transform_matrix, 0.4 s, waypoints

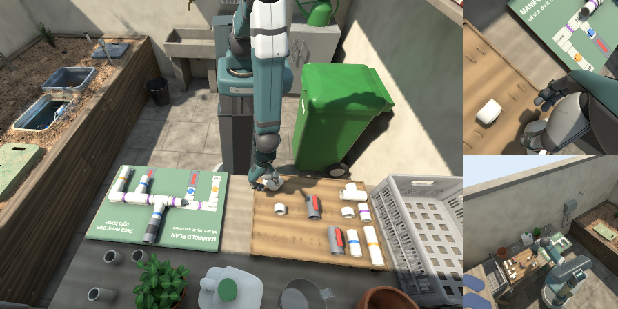R 490 76 1035, 7 60 -80, -10 -79 -60, 46, tips 14 16 125, 24 77 125, 7 77 125. Base. Camera 877 -55 1732, -61 0 -79, 2 100 -2
matrix: 0.992 -0.102 0.072 0.490 -0.124 -0.793 0.597 0.076 -0.004 -0.601 -0.799 1.035; gripper: 0.046; thumb: 0.014 0.016 0.125; index: 0.024 0.077 0.125; middle: 0.007 0.077 0.125
base: 0.000 0.000 0.000

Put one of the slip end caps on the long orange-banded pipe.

matrix: 0.991 -0.108 0.077 0.526 -0.133 -0.792 0.596 0.219 -0.004 -0.601 -0.799 1.046; thumb: 0.015 0.016 0.125
